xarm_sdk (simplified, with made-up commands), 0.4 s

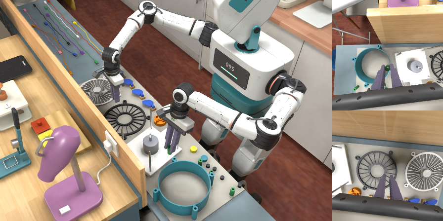R 511 -360 117, 0 0 -100, -5 -100 0, 14. L 519 92 214, 23 4 -97, 14 -99 -1, 18. Base. Camera 1010 739 1272, -41 -56 -72, -81 58 1
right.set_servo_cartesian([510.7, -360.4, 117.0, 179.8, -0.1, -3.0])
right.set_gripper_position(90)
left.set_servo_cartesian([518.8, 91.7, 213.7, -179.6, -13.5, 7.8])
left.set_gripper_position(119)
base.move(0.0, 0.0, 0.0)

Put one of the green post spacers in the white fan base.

right.set_servo_cartesian([510.6, -360.4, 116.9, 179.9, -0.1, -3.0])
left.set_servo_cartesian([571.9, 37.6, 232.4, -179.9, -14.6, 9.8])
left.set_gripper_position(66)
base.move(-0.2, 0.0, 0.0)
